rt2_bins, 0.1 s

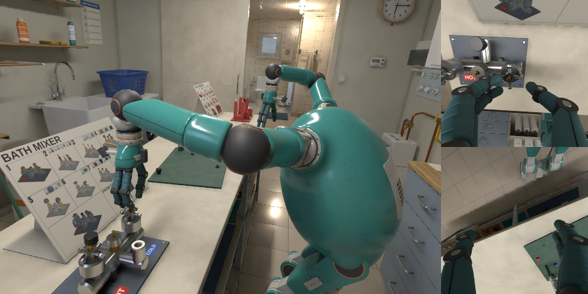R 345 -239 201, 0 -1 -100, 4 100 -1, 126, tips 0 -75 146, 12 74 147, -12 74 147. L 353 577 146, -2 3 -100, 32 -95 -3, 38, tips 0 28 145, 12 -27 146, -12 -27 147. Base. Camera -151 974 501, 50 -80 -33, -84 -54 5

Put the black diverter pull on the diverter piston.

0 128 128 128 128 128 128 0 128 128 128 128 128 128 128 128 128 130 126 129 128 128 127 172 128 131 128 128 126 128 128 125 128 128 128 128
